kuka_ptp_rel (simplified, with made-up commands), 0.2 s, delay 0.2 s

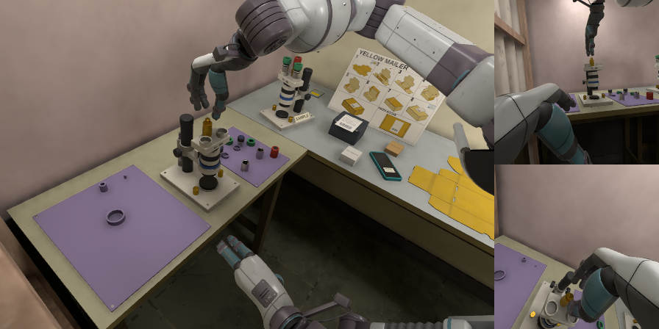R joints 130 51 -94 123 61 -92 94, 692 -177 278, 1 1 -100, 92 -39 0, 35, tips 21 30 153, 34 86 155, 9 86 154. L joints 1 12 -12 141 28 -42 10, 458 18 31, 32 -60 -73, -89 9 -46, 119, tips 21 14 152, 30 -130 154, 6 -130 154. Torso joints 420. Base. Camera 402 366 636, 22 -72 -65, -91 -39 13

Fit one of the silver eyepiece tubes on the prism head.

R: PTP_REL {A1 0.15, A2 1.85, A3 0.37, A4 1.11, A5 0.19, A6 0.52, A7 -1.57}
R: GRIP(42.9)
R: SET_index({index_x 0.0, index_y 1.0, index_z 0.0})
